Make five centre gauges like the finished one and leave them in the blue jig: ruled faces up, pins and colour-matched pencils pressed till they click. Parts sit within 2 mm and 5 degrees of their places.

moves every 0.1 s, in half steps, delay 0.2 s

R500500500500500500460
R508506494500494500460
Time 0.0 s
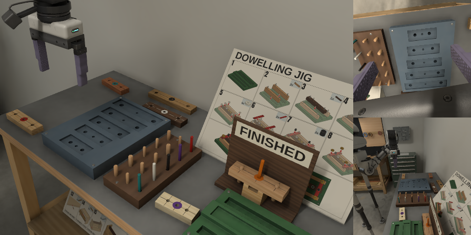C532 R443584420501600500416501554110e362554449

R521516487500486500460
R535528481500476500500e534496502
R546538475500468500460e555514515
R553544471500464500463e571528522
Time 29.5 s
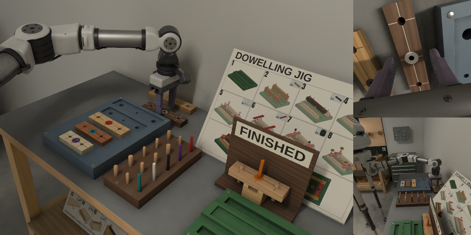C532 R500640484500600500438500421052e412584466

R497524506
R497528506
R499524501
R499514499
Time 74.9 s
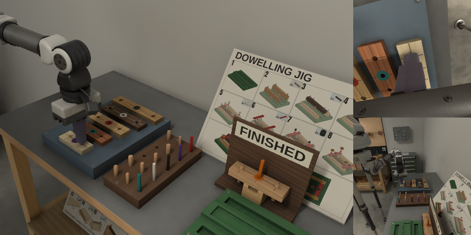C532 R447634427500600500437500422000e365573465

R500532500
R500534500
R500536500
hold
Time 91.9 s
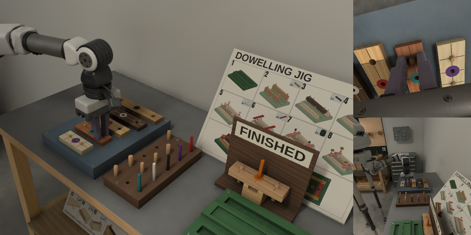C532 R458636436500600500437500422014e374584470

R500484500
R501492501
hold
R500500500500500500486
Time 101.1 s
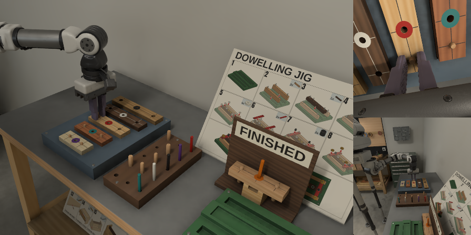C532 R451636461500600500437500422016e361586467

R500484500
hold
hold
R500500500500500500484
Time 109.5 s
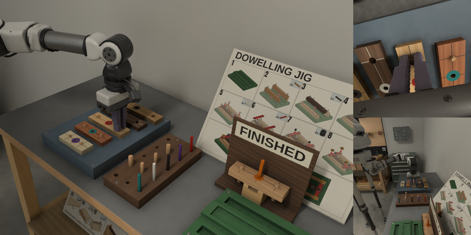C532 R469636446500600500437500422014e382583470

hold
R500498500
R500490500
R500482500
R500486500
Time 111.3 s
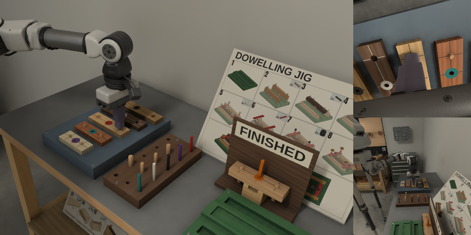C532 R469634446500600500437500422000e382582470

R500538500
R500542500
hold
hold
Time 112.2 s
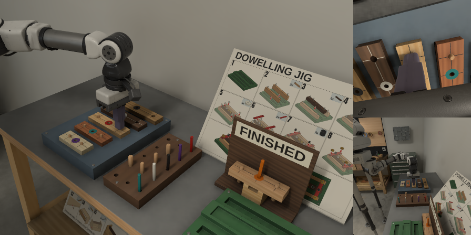C532 R469634446500600500437500422000e383581470

R556492443e575494495
R563494436
R564496434
R562496437
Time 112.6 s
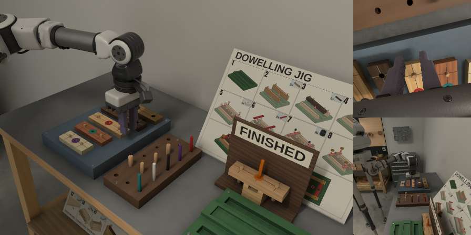C532 R479631435500600500437500422023e398579469

R557496441
R549498450
R536502460
R521504479
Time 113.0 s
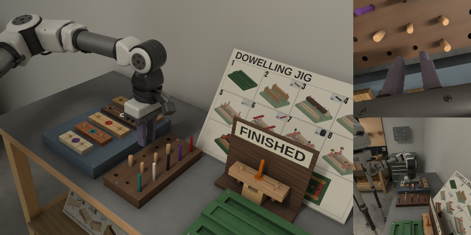C532 R492630422500600500437500422023e414577464

R508504491
hold
hold
hold
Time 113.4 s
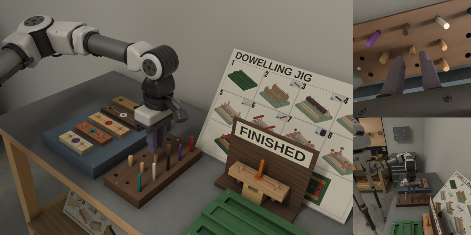C532 R496631418500600500437500422023e417578463

R500512500
R499522499
R499526499
R500522500
R500514500
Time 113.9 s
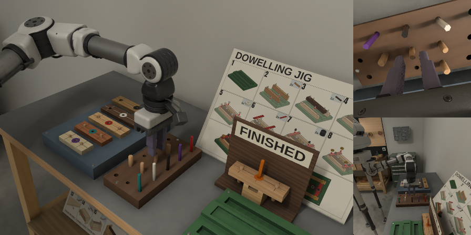C532 R496634418500600500437500422023e417579463

hold
hold
R500500500500500500477
hold
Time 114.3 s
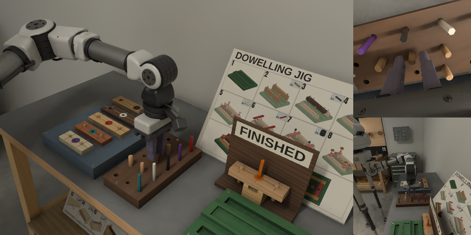C532 R496636418500600500437500422023e417580464

hold
hold
hold
hold
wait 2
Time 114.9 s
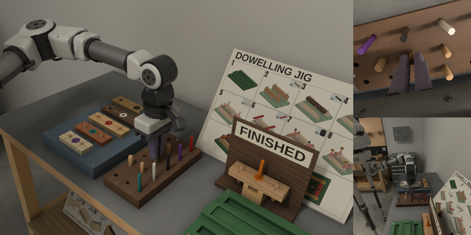C532 R496636418500600500437500422008e417580464

R500492500
R500482500
R500468500
R497460503
R486460520
R474468541
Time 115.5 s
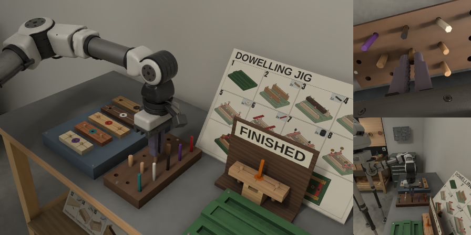C532 R496632418500600500437500422008e417577463

R458478563
R449488578
R440492587
R439494588
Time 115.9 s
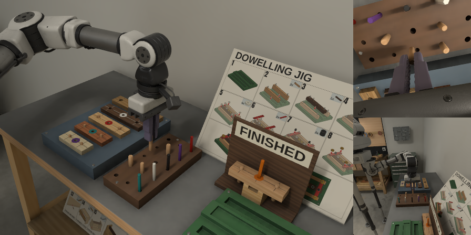C532 R489626428500600500437500422008e405576466

R440494590
R440494590
R440494590e425516505
R440494590
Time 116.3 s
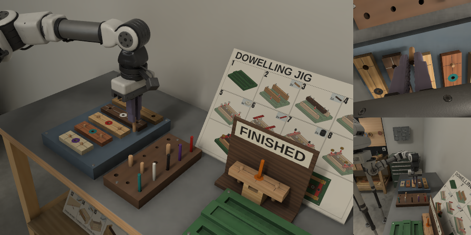C532 R476624446500600500437500422008e387578469

R440494587
R444496580
R454504567
R467510551
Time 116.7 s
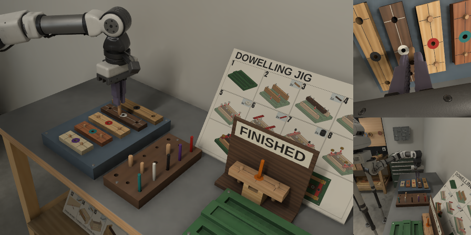C532 R464623465500600500437500422008e373580469

R482510530
R493506510
hold
hold
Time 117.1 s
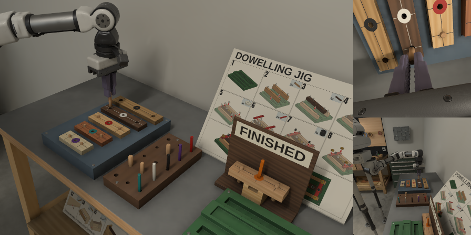C532 R458624474500600500437500422008e369582468

hold
R500506500
R500510500
R500514500
R500516500
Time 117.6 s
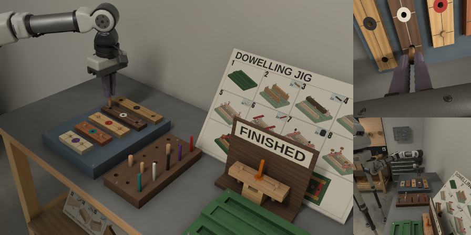C532 R458625474500600500437500422008e369582468

R500522500
R500528500
R500530500
R500530500
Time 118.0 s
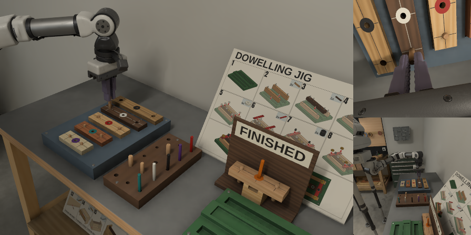C532 R458629474500600500437500422008e368585469

R501524499
R500518497500500500510
R500510500500502500508
hold
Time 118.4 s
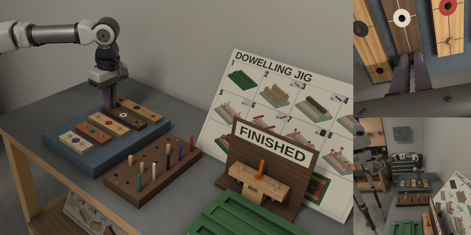C532 R458635474500600500437500422008e368587469

R500500500500500500500
hold
hold
R500498500
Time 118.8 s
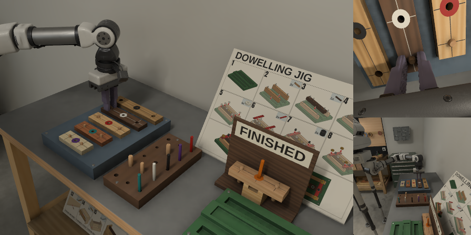C532 R458636474500600500437500422016e368587469

R500490500
R500482500
R500484500
R500492500
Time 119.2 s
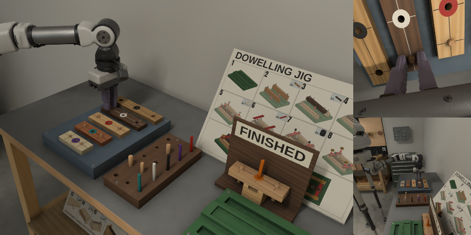C532 R458634474500600500437500422016e368586469

hold
hold
R500500500500500500484
hold
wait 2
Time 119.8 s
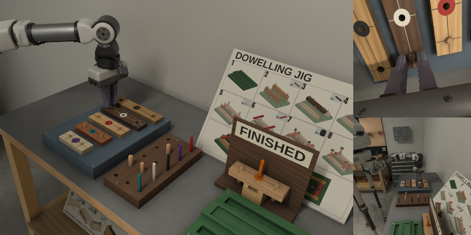C532 R458633474500600500437500422016e368586469

hold
hold
hold
R500508500
R501518499
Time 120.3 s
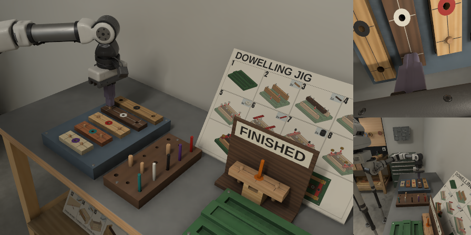C532 R458633474500600500437500422000e368586469

R501524499
R500530500
R500536500
R500542500
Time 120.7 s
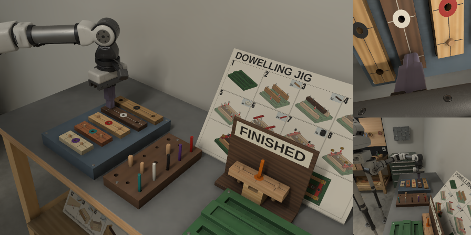C532 R458634474500600501437501422000e368587469

hold
R500544500
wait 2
R500520500
R503498497496500501523
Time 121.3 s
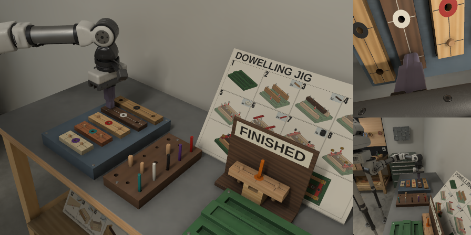C532 R458634474501600502437502422000e368587469

R511488477
R522484449500500500500
R533486423
R541492409
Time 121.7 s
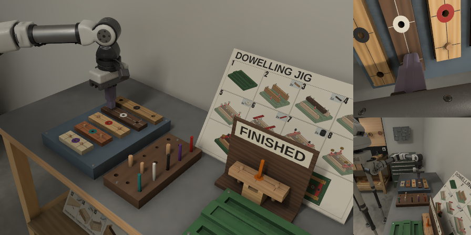C532 R460633469500600500437500422000e370585469

R547496400
R547496398e567494503
R547496398
R547498398
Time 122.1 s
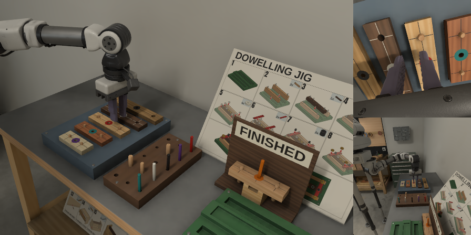C532 R469631449500600500437500422023e382582470

R547498398
R547498398
R547498400
R543498405
